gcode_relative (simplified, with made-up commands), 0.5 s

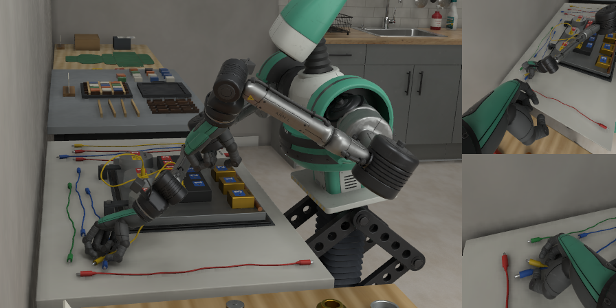R 620 200 2, 35 41 -84, 76 -65 0, 11, tips 18 28 106, 18 66 108, 6 43 74, -10 41 66, -21 39 59. L 397 369 258, -42 -13 -90, -73 64 25, 11, tips 17 -28 107, 18 -66 108, 6 -43 74, -10 -40 66, -21 -39 59. Base. Camera 705 1623 680, -24 -93 -29, -97 24 4

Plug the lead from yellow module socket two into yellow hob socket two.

T1 G91 G1 X0.2 Y0.7 Z-4.4 A0.0 B0.0 C0.0 S4.0
T1 M100 (thumb) 0.1 2.8 -0.3
T1 M100 (index) 0.8 -8.3 0.1
T2 G91 G1 X0.0 Y0.0 Z0.0 A0.0 B0.0 C0.0 S11.7
